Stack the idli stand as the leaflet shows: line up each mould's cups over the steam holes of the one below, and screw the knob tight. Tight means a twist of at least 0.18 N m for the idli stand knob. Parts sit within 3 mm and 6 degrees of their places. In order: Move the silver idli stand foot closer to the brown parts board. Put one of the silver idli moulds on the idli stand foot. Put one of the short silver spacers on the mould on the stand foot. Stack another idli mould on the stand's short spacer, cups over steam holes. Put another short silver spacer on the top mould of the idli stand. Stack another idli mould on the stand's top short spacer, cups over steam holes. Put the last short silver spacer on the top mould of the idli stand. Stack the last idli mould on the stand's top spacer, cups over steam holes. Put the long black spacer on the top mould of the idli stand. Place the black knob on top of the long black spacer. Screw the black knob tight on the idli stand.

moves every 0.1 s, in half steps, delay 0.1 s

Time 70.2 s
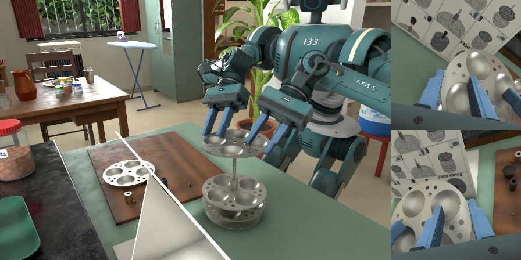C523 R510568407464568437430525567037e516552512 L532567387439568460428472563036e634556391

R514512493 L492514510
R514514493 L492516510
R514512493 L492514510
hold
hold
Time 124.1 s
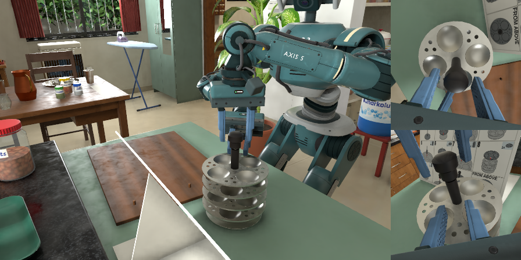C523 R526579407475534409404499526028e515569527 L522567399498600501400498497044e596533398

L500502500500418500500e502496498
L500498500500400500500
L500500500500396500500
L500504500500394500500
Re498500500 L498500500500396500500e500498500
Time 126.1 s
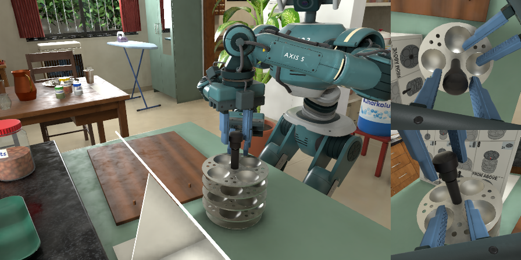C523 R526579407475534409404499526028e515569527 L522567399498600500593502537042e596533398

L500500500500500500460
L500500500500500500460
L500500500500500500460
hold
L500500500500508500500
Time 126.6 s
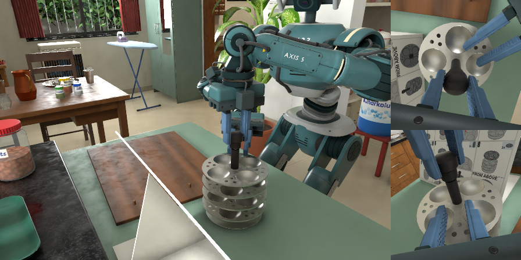C523 R526579407475534409404499526028e515569527 L522567399498600500593502537032e596533398

L500500500500546500500e500494500
L500500500500588500500
L500500500500606500500
L500500500500610500500
L500500500500612500500e498496500
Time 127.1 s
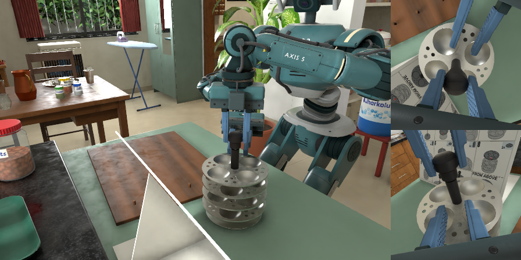C523 R526579407475534410404499526028e515570527 L522567399498600501597502475032e596533398

L500500500500612500500
L500500500498610500500
L500500500498610500500e498496500
L500500500498612500500
L500500500498612500500
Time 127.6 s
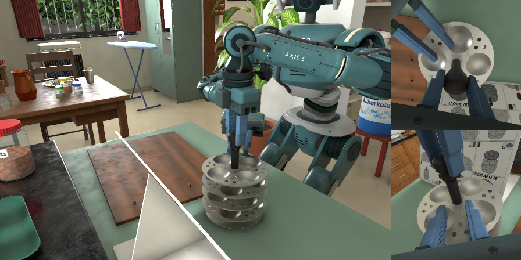C523 R526579407475534409404499526028e515569527 L522567399498600501528502404032e597532398

L498500500498612500500
L498500500498612500500e502492500
L500500500498610500500
L500500500500610500500
L500500500500612500500
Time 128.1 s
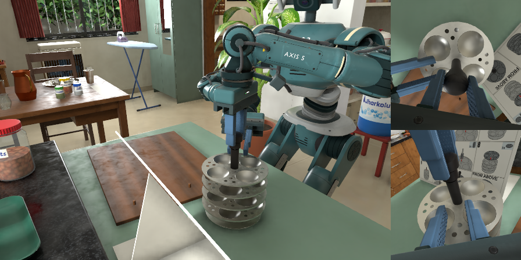C523 R526579407475534409404499526028e516569527 L522567399498600501433500426032e596531398

L500500502498612502500
L500500502500610502500
L500502500500610500500e502496500
L500502498498612500500
L502500498500612502500
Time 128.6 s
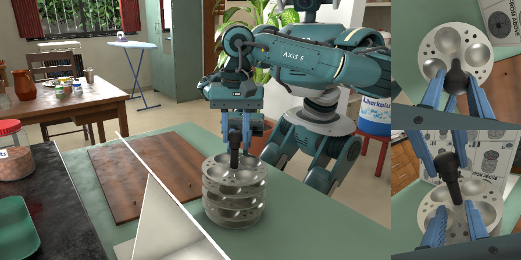C523 R526580407475534410404499527028e516569527 L522567399499600501402499520032e596532398

L502500498500610502500
L500502498500610500500e502496500
L500502498500612500500
L502502498500604500500
R500500498 L502502498500566502500
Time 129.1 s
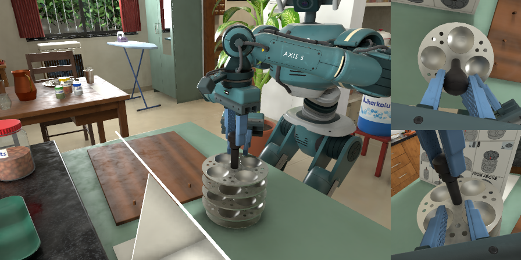C523 R526579407475534409404499527028e515569527 L522567399498600501466499594032e596531398

hold
hold
L500502498500500500500
hold
hold
L500502498500498500514
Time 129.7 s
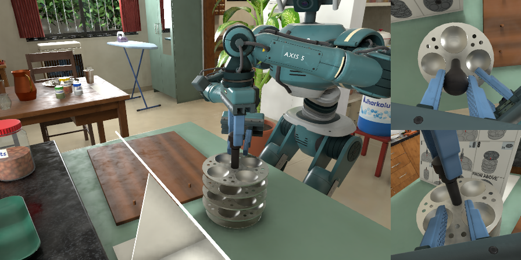C523 R526579407475534409404499526028e515569527 L522567399498600501486499599032e597532398

L500502498500498500510
hold
hold
L500498500500492500500
L500498500500456500500
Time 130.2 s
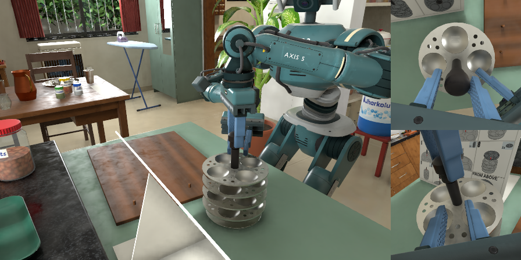C523 R526579407475534409404499526028e515569527 L522568399498600500484499599042e597532398

L498500500500414502500e502498500
L498500502500394500500
L500500500500390500500
L500500500500390500500
L500500500500390500500e500496500
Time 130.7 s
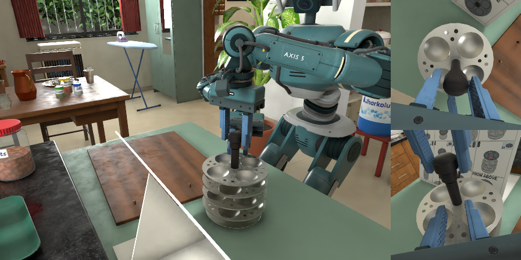C523 R526579407475534410404499527028e515570527 L522568399498600500417498555042e596532398

L500500500500390500500
L500500500500390500500
L500502500500390500500
L500500500500390500500e500498500
L500500500500390500500
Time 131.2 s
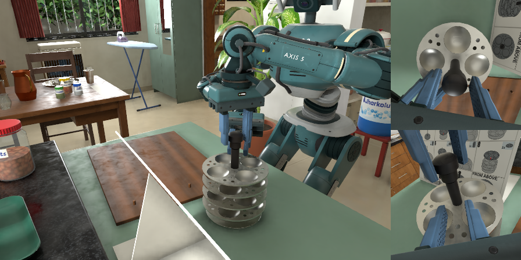C523 R526579407475534409404499526028e515570527 L522568399498600500409499458042e596532398

L500498500500390500500
L500500500500390500500
L500500500500390500500e502498500
L500500500500390500500
L500500500500390502500
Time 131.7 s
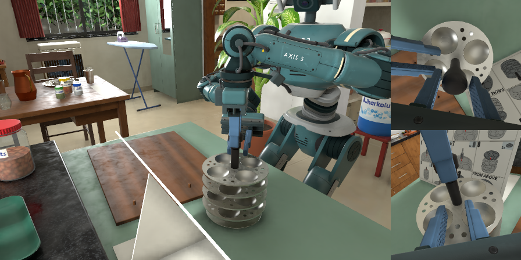C523 R526579407475534409404499526028e515569527 L522567399498600500488500401042e596532398

L500502500500390502500
L500500500500390500500e504498500
L500500500502390500500
L500500500502388500500
L500500500500390500500
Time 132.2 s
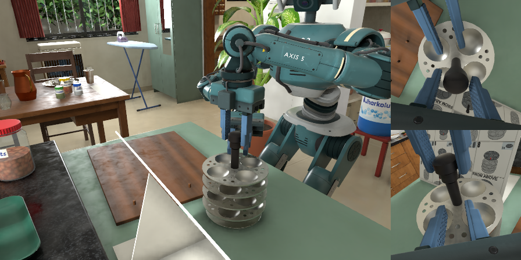C523 R526579407475534409404499526028e515569527 L522567399498600501579502438042e596532398

L500500500500390500500e500498500
L500500500500390500500
L500500500500390500500
L500500500500390500500
L500500500500390500500e500498500
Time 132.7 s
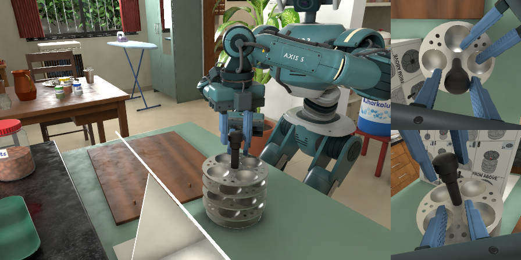C523 R526579407475534410404499526028e515569527 L522568399498600501594501535042e596533398

L500500500500390500500
L500500500500396502500
L500500500500434500500
hold
hold
